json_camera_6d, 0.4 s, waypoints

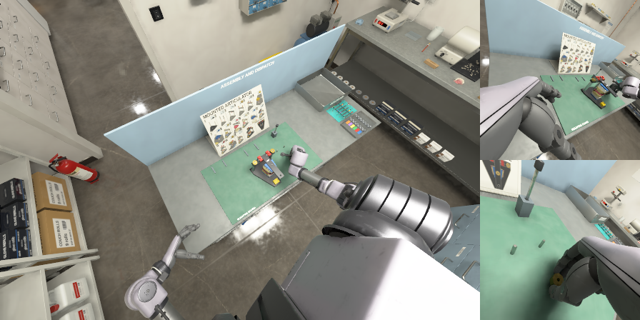R 331 -24 1033, 0 41 91, 42 -83 37, 22, tips 15 29 124, 22 65 126, 5 66 125, -11 40 66, -27 37 59. L -165 325 641, 82 8 57, 32 76 -57, 96, tips 15 12 123, 26 -105 124, 5 -106 125, -16 -106 122, -40 -102 103. Base. Head -48 66. Camera 962, 0 -41 -91
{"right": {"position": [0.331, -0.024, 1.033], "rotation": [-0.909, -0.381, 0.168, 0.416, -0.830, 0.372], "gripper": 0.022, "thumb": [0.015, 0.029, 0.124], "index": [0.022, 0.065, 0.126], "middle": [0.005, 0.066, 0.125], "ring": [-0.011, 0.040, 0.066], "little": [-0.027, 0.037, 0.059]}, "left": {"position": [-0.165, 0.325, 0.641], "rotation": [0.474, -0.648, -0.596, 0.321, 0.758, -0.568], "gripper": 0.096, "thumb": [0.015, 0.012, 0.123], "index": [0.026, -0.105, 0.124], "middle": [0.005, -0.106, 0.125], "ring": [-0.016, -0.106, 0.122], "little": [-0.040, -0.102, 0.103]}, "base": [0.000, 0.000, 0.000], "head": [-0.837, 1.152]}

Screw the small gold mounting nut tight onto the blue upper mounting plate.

{"right": {"position": [0.332, -0.023, 1.036], "rotation": [-0.909, -0.381, 0.170, 0.417, -0.830, 0.371], "gripper": 0.004, "thumb": [0.016, 0.039, 0.122], "index": [0.021, 0.058, 0.124], "middle": [0.005, 0.061, 0.124], "ring": [-0.011, 0.040, 0.064], "little": [-0.027, 0.037, 0.057]}, "left": {"position": [-0.165, 0.325, 0.641], "rotation": [0.474, -0.648, -0.596, 0.321, 0.758, -0.568], "gripper": 0.096, "thumb": [0.015, 0.012, 0.123], "index": [0.026, -0.105, 0.124], "middle": [0.005, -0.106, 0.125], "ring": [-0.016, -0.106, 0.122], "little": [-0.040, -0.102, 0.103]}, "base": [0.000, 0.000, 0.000], "head": [-0.837, 1.152]}
